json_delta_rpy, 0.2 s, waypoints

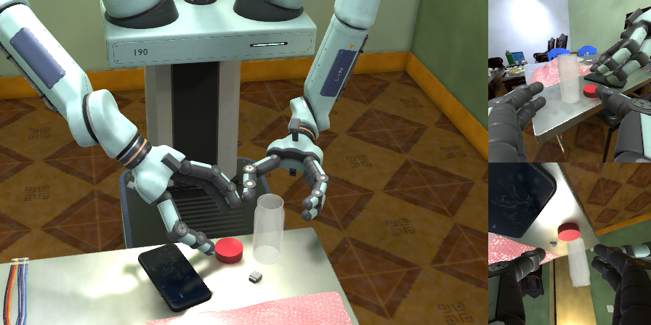R 743 -104 76, 30 69 -66, -85 51 15, 86, tips 0 -55 177, 15 53 178, -15 53 178. L 691 27 67, 87 -48 -12, -48 -88 -1, 92, tips 0 58 176, 15 -57 178, -15 -57 178. Camera 1669 -293 853, -80 20 -57, 22 97 4

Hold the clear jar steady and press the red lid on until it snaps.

{"right": {"position": {"x": 1.2, "y": 2.9, "z": -2.2}, "grip": 0.54, "thumb": {"thumb_x": 0.0, "thumb_y": 3.0, "thumb_z": 0.0}, "index": {"index_x": 0.0, "index_y": -3.0, "index_z": 0.0}, "middle": {"middle_x": 0.0, "middle_y": -3.0, "middle_z": 0.0}}, "left": {"position": {"x": 0.2, "y": -0.4, "z": -0.1}, "thumb": {"thumb_x": 0.0, "thumb_y": 0.5, "thumb_z": 0.1}, "index": {"index_x": 0.0, "index_y": -0.1, "index_z": -0.1}, "middle": {"middle_x": 0.0, "middle_y": -0.1, "middle_z": -0.1}}}
